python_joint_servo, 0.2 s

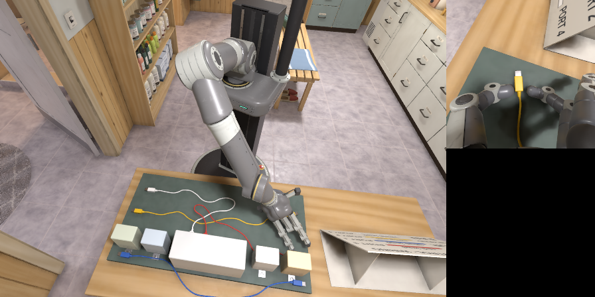R joints -5 62 35 108 13 22 -37, 387 432 24, -28 53 -80, 80 59 10, 24, tips 0 -25 158, 30 120 161, 0 22 160, -30 121 160. Torso joints 844. Base. Camera 850 355 886, -56 -28 -78, -49 87 4
arm.servo_j([-0.093, 1.085, 0.618, 1.881, 0.230, 0.382, -0.647])
arm.gripper.move(0.024)
arm.move_thumb(0.000, -0.025, 0.158)
arm.move_index(0.030, 0.120, 0.161)
arm.move_middle(0.000, 0.022, 0.160)
arm.move_ring(-0.030, 0.121, 0.160)
torso.move(0.844)
base.move(0.000, 0.000, 0.000)

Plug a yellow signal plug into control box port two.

arm.servo_j([-0.098, 1.088, 0.612, 1.875, 0.227, 0.390, -0.646])
arm.move_thumb(0.000, -0.025, 0.157)
arm.move_index(0.030, 0.125, 0.157)
arm.move_middle(0.000, 0.023, 0.160)
base.move(0.000, 0.000, 0.001)
